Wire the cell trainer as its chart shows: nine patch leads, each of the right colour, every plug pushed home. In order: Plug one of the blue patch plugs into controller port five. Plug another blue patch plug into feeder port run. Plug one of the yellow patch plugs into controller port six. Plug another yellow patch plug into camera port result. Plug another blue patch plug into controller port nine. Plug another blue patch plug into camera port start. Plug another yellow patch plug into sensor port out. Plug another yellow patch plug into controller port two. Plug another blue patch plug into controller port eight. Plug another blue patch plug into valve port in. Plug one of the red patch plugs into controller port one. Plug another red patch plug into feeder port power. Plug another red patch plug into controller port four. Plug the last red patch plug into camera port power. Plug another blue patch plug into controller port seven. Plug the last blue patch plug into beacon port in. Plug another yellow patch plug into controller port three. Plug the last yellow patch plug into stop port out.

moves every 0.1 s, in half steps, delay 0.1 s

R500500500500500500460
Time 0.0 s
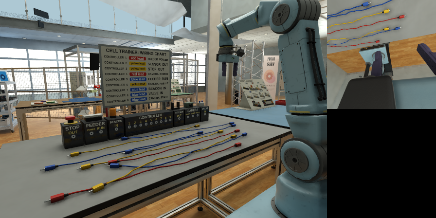C509 R574498473501600500583499555072e595455394

R502502506502504500460
R507504514502512502460
R512512523504522504462
R516522533508530505500
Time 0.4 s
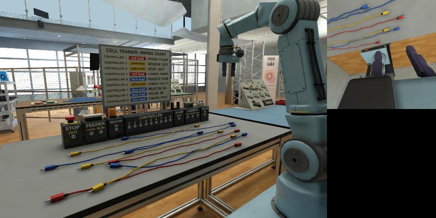C509 R575499475500600501587499550044e595455395

R521534537510534505500
R523546540510534503500
R523554542510534503500
R523556542512536503500
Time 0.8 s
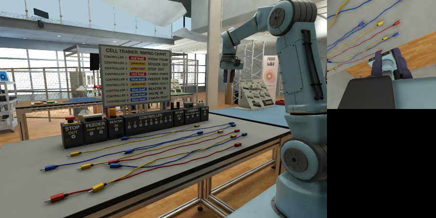C509 R580508483498600509596499526025e595456398

R523556540512536501500
R523556540512534501500
R523560540512534501500
R523558538512536499500
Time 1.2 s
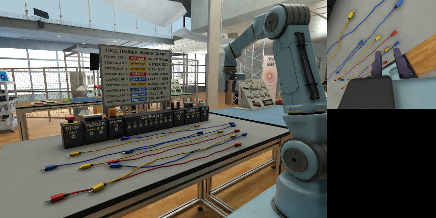C509 R585521492500598518600500500025e594457402

R523556540512536499500
R523558540510534497500
R525556540510534497500
R525556540512536497500
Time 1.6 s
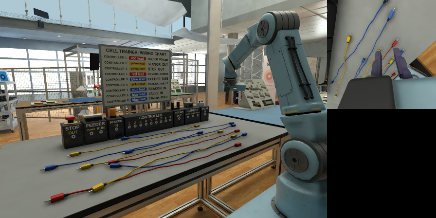C509 R590533501508596525596500473025e592460409

R527554540512536495500
R527554542510536495500
R527554544510534493500
R527554542510534493500
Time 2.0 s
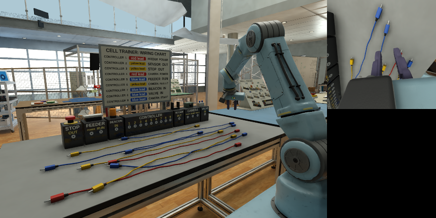C509 R596546510518594529585500448025e587465419

R523552534510534493500
R520546527509534491500
R513536515508530493500
R505528508506524496500
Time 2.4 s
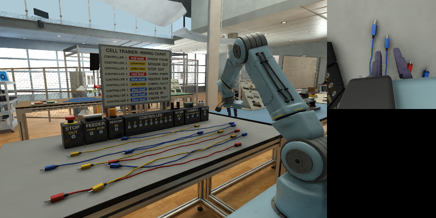C509 R601556517531590529569500428025e580472429

R506518504504514496500
R508514503
R510508501
R504504502500500500500
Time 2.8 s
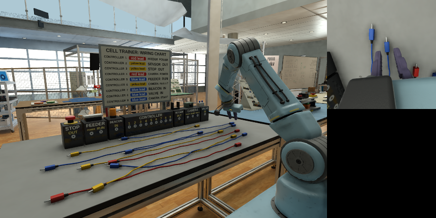C509 R603560518536589528563500422025e575476432

hold
hold
hold
R500510500500504500500
R500522502500510500500
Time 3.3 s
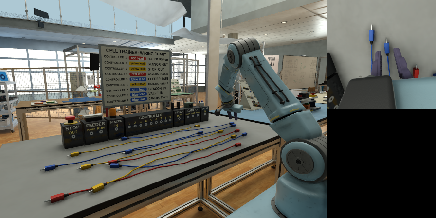C509 R603560518536589528563500422025e576476432

R500536502500512500500
R500540502500510500500
R500534500
R500522500500502500475
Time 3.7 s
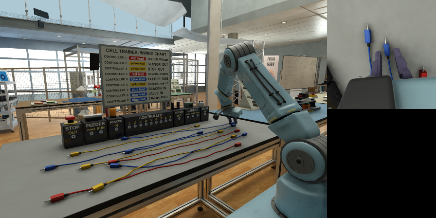C509 R603567519538589526556500417025e573480436

R502510498
R502504498
R502500498
hold
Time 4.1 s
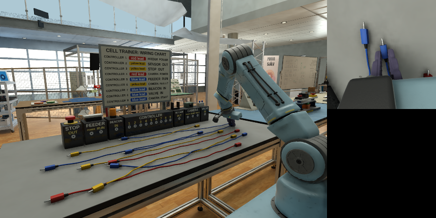C509 R603570518538589525556500417014e572481437

hold
hold
hold
R494488498500492500500
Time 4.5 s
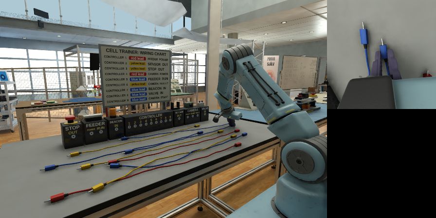C509 R603570518538589525556500417013e572481437

R488474495500484500500
R473460488500476500500
R455452483500470500500
R436448475500466500500
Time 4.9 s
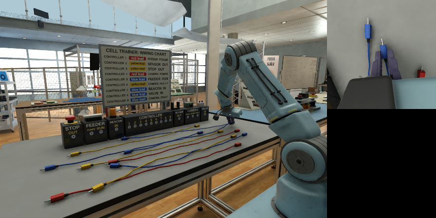C509 R600565517535589529565500424013e574477433

R422448470500466500500
R411452466500466500500
R407460465500466500500
R405466463500466500500
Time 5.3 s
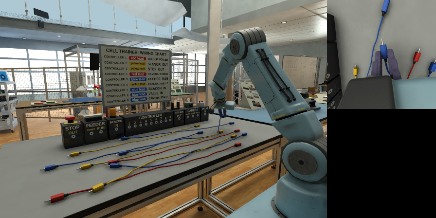C509 R584554511526589537582500443013e574469420

R407472465498468500500
R403476463500466500500
R403482463500466500500
R399486463500466502500
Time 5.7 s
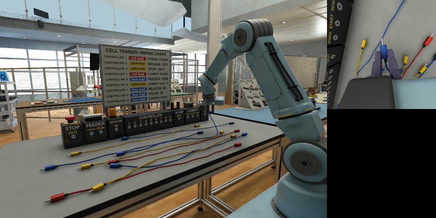C509 R563548503516589543594500466013e573465411

R401490465500466502500
R401496463500466500500
R399500463500466500500
R397506463500466500500
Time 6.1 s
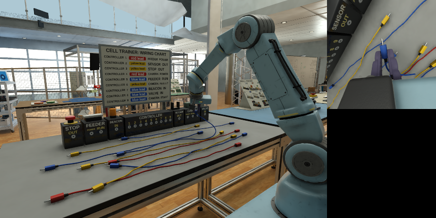C509 R541545495504589545600500491013e571463406

R399510465500466500500
R399516465500466500500
R401520469500466502500
R400526471500466502500
